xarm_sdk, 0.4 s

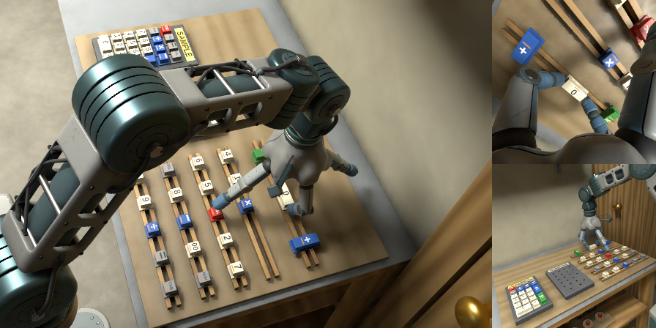R 613 170 43, 0 0 -100, -23 97 0, 45, tips 0 -32 157, 124 0 138, 0 32 157, -124 0 138. Camera 406 -336 865, 14 56 -82, 99 -10 10
arm.set_servo_cartesian([612.5, 169.9, 43.5, -180.0, 0.1, -166.5])
arm.set_gripper_position(238)
arm.move_thumb(0.0, -32.4, 157.2)
arm.move_index(124.2, 0.0, 138.0)
arm.move_middle(0.0, 31.6, 157.4)
arm.move_ring(-124.1, 0.0, 138.0)

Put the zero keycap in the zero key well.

arm.set_servo_cartesian([610.0, 171.3, 55.2, -180.0, 0.1, -166.5])
arm.set_gripper_position(136)
arm.move_thumb(0.0, -27.1, 156.3)
arm.move_index(119.1, 0.0, 143.0)
arm.move_middle(0.0, 24.3, 155.5)
arm.move_ring(-119.1, 0.0, 143.0)
